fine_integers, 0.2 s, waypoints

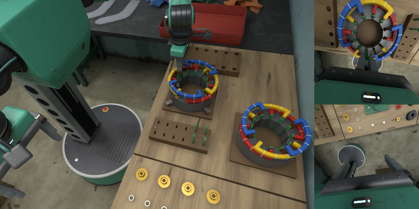R 372 -397 361, 0 0 -100, 0 -100 0, 110. L 528 125 174, 0 -1 -100, 2 -100 1, 12. Base. Camera 679 -437 729, -26 53 -81, 94 32 -9
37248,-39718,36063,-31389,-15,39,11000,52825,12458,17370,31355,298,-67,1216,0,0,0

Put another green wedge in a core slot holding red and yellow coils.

37230,-39711,36072,-31397,-15,22,11000,52473,12426,16974,31356,293,-73,727,2,-2,-2
